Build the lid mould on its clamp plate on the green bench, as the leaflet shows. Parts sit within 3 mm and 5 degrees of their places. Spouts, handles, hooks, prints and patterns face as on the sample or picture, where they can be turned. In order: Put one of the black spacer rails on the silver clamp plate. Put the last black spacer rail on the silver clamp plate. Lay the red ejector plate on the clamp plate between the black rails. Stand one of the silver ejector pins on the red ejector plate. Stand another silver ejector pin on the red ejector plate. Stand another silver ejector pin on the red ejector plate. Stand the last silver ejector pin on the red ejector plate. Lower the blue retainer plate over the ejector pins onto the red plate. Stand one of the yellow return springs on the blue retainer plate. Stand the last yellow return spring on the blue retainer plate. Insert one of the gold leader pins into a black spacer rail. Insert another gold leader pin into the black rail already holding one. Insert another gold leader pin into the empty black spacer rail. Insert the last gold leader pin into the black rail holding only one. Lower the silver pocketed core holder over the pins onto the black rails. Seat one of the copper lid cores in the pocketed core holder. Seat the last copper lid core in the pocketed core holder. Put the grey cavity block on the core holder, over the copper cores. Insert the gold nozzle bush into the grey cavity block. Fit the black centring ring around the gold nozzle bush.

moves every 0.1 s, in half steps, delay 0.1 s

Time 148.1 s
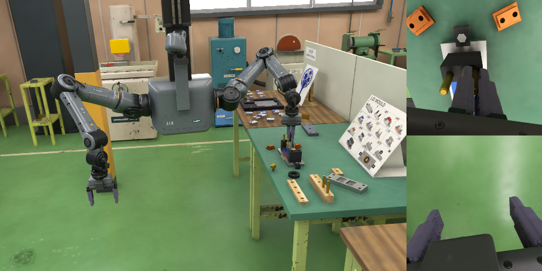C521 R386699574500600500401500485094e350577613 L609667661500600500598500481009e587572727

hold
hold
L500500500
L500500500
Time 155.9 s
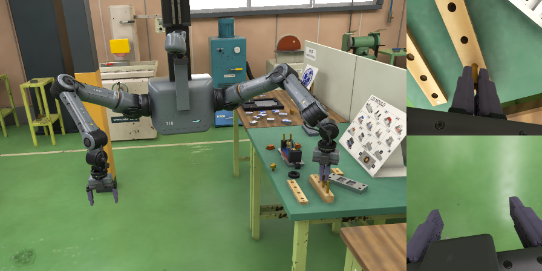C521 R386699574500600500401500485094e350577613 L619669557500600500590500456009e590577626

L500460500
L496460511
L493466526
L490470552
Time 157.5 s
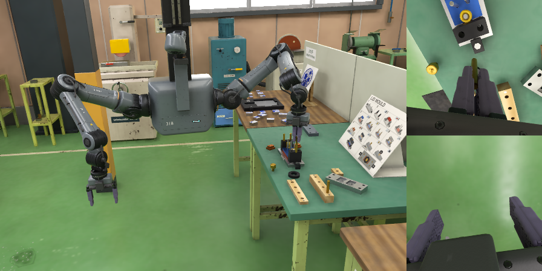C521 R386699574500600500401500485094e350577613 L605651620500600500590500456009e599564695

L493510536
L498506517
hold
hold
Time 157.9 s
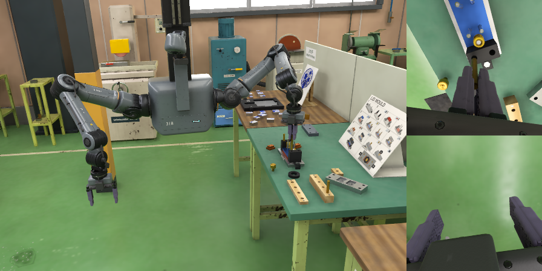C521 R386699574500600500401500485094e350577613 L603653627500600500590500456009e598565700

hold
L500504500
L500510500
L500512500
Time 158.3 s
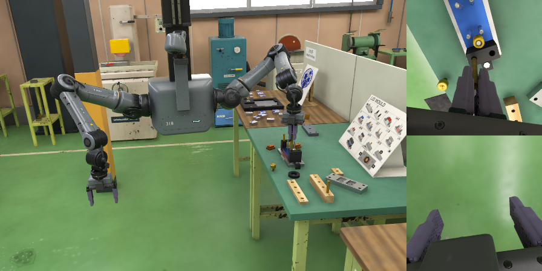C521 R386699574500600500401500485094e350577613 L603654627500600500590500456009e599565699

L500514500
L500524500
L498534501
L497540502
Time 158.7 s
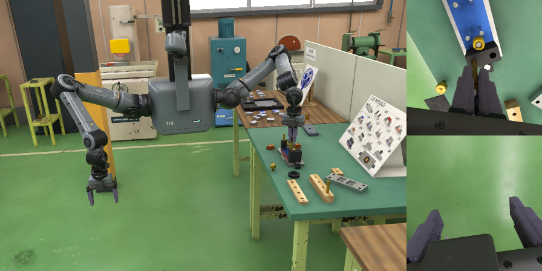C521 R387699574500600500401500485094e350577613 L603657627500600500590500456010e600567699

L497540502
L497540502
L497538502
L497538502
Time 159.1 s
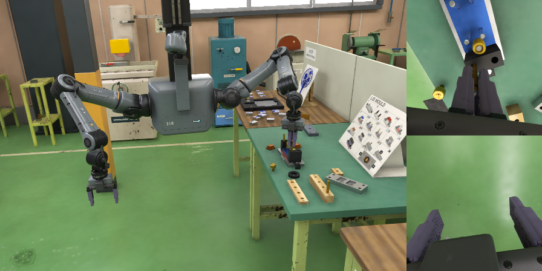C521 R387699574500600500401500485094e350577613 L603662627500600500590500456009e602569698

L497538502
L497536502
L495532504
hold
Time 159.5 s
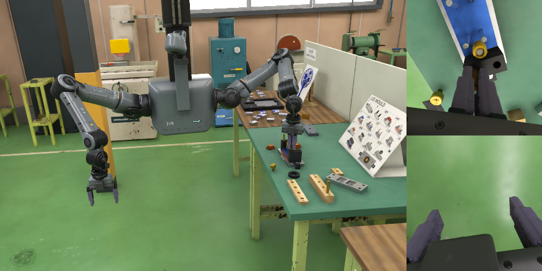C521 R387699574500600500401500485094e350577613 L603666627500600500590500456009e603571698

L495526504
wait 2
L498514501
L500502500500500500511
L500500500
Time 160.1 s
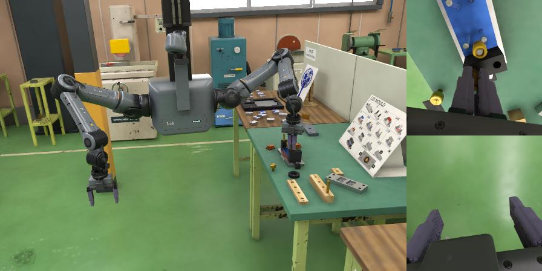C521 R386699574500600500401500485094e350577613 L603666627500600500590500456009e603571698

hold
hold
hold
hold
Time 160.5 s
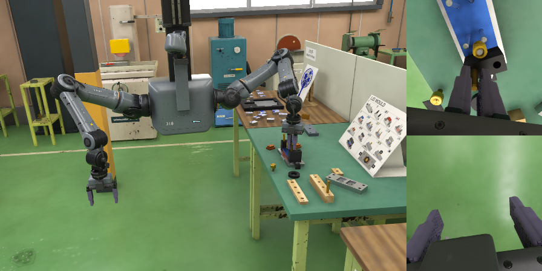C521 R386699574500600500401500485094e350577613 L603666627500600500590500456020e603571698

L500496500
L502486499
L502472499
L500462497
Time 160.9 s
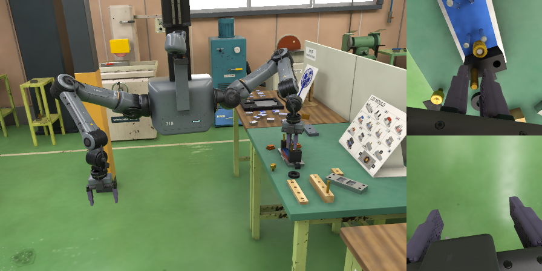C521 R386699574500600500401500485094e350577613 L603662627500600500590500456020e602570698

L501458492
L504464476e493482482
L508472455498502501500e500486464
L515482432497500502500e509492444
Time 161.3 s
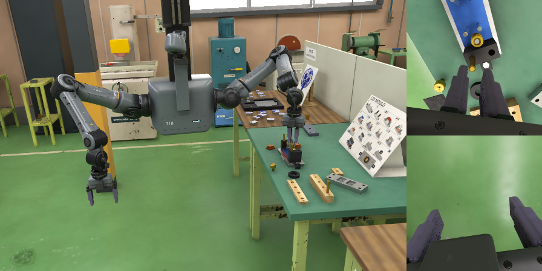C521 R386699574500600500401500485094e350577613 L604655623500600500590500456020e601566695

L518488414497500502508e510494426
L519496405496500501500e507494415
L520500403496500501500e500494413
L520504403496500501500e494494413
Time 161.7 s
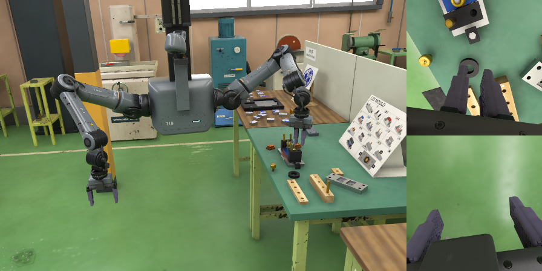C521 R386699574500600500401500485094e350577613 L608653605499600497590500456026e602564677

L520506400494500502500e490496411
L520506400
L521508401496500501500
L521510401494500502500
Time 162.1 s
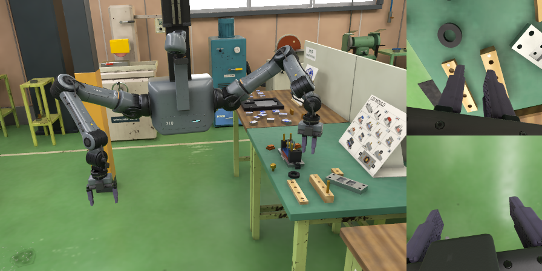C521 R386699574500600500401500485094e350577613 L612654583497600495590500456028e599564656

L521510401
L521510401496500501500
L520508403493500501500
L520508413
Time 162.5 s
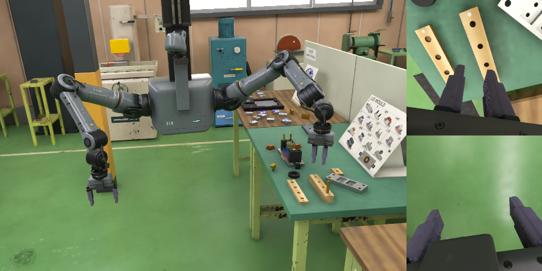C521 R386699574500600500401500485094e350577613 L617657561495600492590501456028e593569636

L517506425496500501500
L512506447
L508504468
L504502486
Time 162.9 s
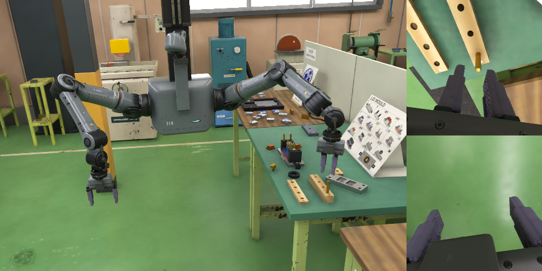C521 R386699574500600500401500485094e350577613 L620658546494599490590500456028e587576624

L502500496
hold
hold
L500516500
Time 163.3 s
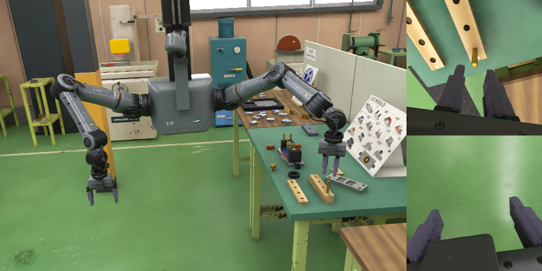C521 R386699574500600500401500485094e350577613 L620658546495599489590500456028e587576624

L500534500
L500548500
L500550500
L498540501
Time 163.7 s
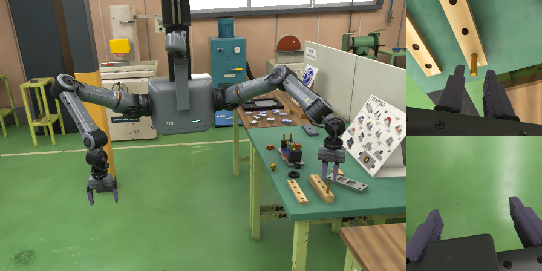C521 R386699574500600500401500485094e350577613 L620669546495599489590500456028e589580623

L500522500
L500510500
hold
hold
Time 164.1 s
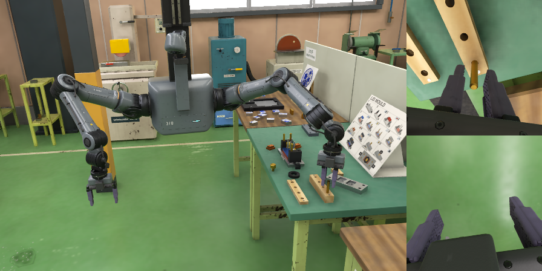C521 R386699574500600500401500485094e350577613 L620671546495599489590500456028e590582623

L502498499500500500472
hold
L500500500
hold
hold
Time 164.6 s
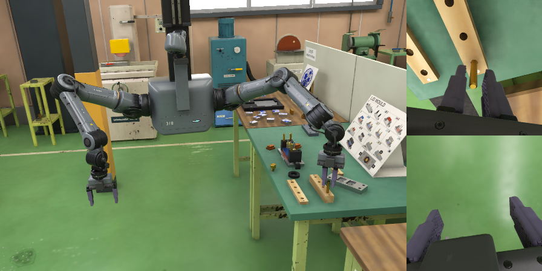C521 R386699574500600500401500485094e350577613 L620671545495599489590500456009e590582623

hold
L500498500
L500488500
L500476500
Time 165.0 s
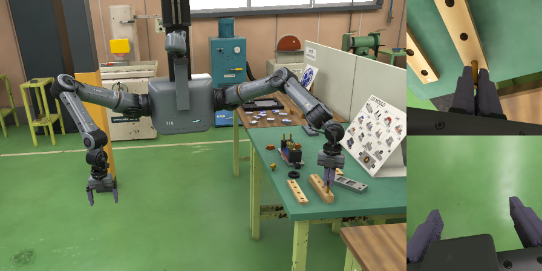C521 R386699574500600500401500485094e350577613 L620669546495599489590500456009e590581623

L500464500
L501460502
L499462511
L497466525
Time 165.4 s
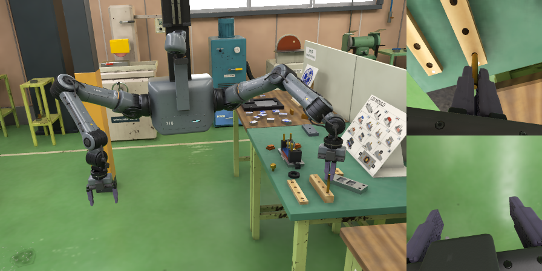C521 R386699574500600500401500485094e350577613 L620661547495599489590500455009e589577625

L496470549
L493474572
L491478591
L490480603
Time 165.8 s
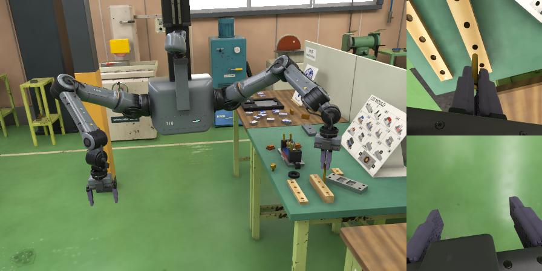C521 R386699574500600500401500485094e350577613 L618656561495599489590500456009e595569640

L489484606
L489486606
L491486607
L489488608e520504609
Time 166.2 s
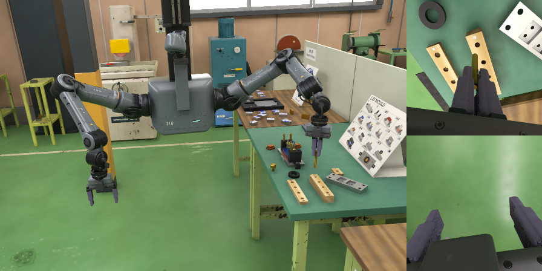C521 R386699574500600500401500485094e350577613 L616652587495599489589500455009e603567665

L489492608e515510608
L491492607e508516606
L491494607e498512604
L491498604e476490598
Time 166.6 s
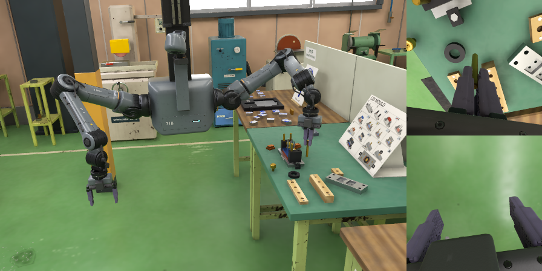C521 R386699574500600500401500485094e350577613 L613650611495599489589500455009e604570689

L492502596e466480589
L493504585e469488576
L495506558
L497510535
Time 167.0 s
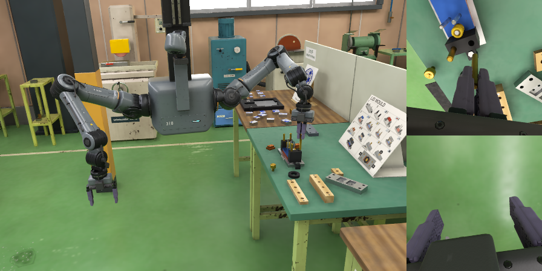C521 R386699574500600500401500485094e350577613 L612651625495599489589500455009e598567705

L500506516
hold
hold
L502506499
L500510500
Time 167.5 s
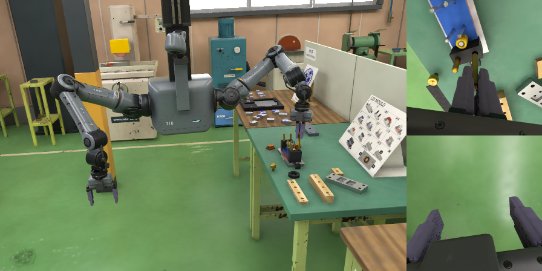C521 R386699574500600500401500485094e350577613 L612653627495599489590500455009e598568706

L500512500
L500512500
L498524501
L497536502
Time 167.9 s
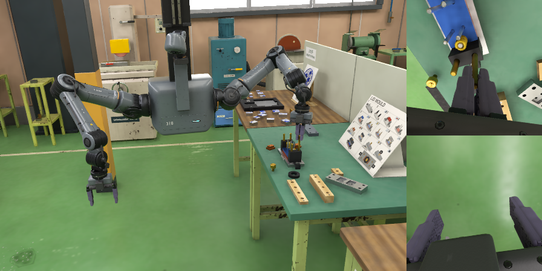C521 R386699574500600500401500485094e350577613 L612655627495599489590500455009e599569706

L497538502
L497540502
L497540502
L497540502
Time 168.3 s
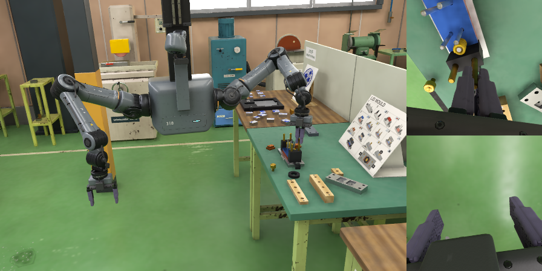C521 R387699574500600500401500485094e350577613 L612660627494599489589500455009e600571706

L497540502
L497540502
L497538502
L495534504
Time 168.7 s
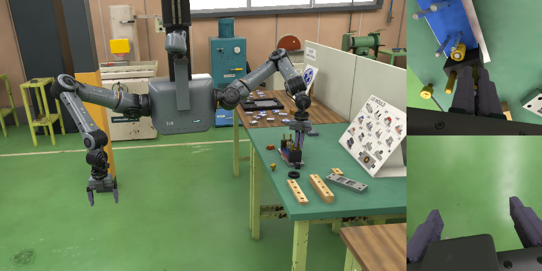C521 R387699574500600500401500485094e350577613 L612665627494599489589500455010e602573705

L495528504
hold
hold
hold
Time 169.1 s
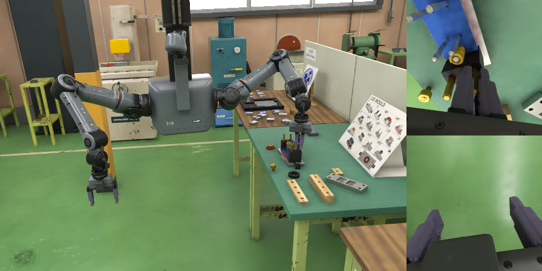C521 R387699574500600500401500485094e350577613 L612666627495599489590500455009e602573705

L498510501
L500502500500500500511
L500500500
hold
hold
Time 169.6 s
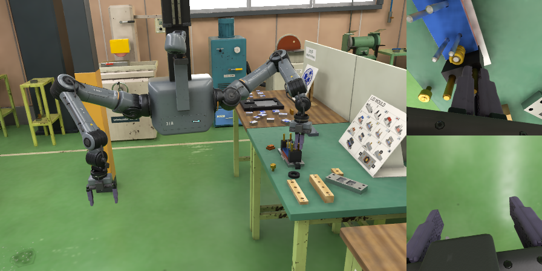C521 R386699574500600500401500485094e350577613 L612666627495599489589500455017e602573705

L500496500
L500480500
L502464499
L503454498500498500500
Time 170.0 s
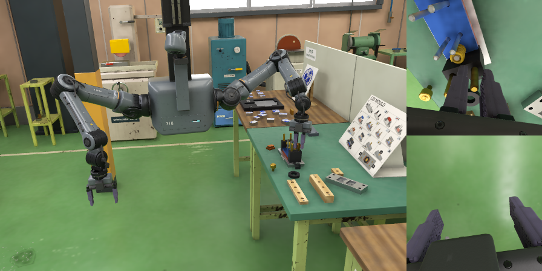C521 R386699574500600500401500485094e350577613 L612663627495599489589500455020e601572706

L505454493500494500500
L515464478503486500500
L527476460504476502500
L536490446503468500500
